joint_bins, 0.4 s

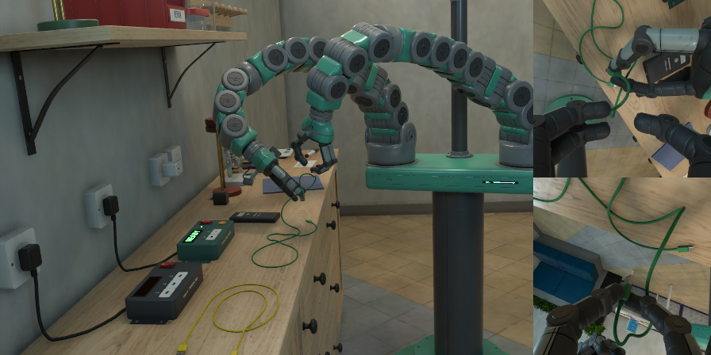R joints 17 17 14 15 23 31 110, 633 -326 904, 3 75 -66, -86 -32 -40, 42, tips 0 -7 144, 12 96 134, -12 8 146. L joints -48 20 9 5 12 32 106, 602 -300 960, -17 -32 -93, -25 -90 35, 22, tips 0 20 130, 12 -19 130, -12 -19 131. Camera 1986 240 1279, -88 -42 -22, -42 91 -8

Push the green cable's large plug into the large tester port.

128 128 128 128 128 126 133 53 128 116 135 128 128 128 128 138 133 129 127 128 127 127 130 128 43 128 128 128 128 128 128 128 128 128
